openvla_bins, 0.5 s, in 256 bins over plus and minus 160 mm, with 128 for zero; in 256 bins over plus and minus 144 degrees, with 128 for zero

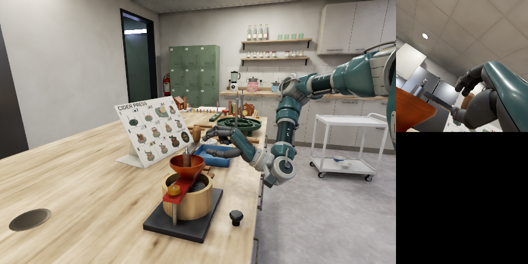R 33 38 670, -94 11 32, -18 -96 -20, 26, tips 15 26 124, 24 67 125, 6 67 125, -10 40 66, -21 39 59. Base. Camera 415, -1 -96 -27

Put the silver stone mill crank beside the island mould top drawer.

111 134 136 127 125 128 69 128 128 128 128 128 128 128 128 128 128 128 128 128 128 128 128 128 128
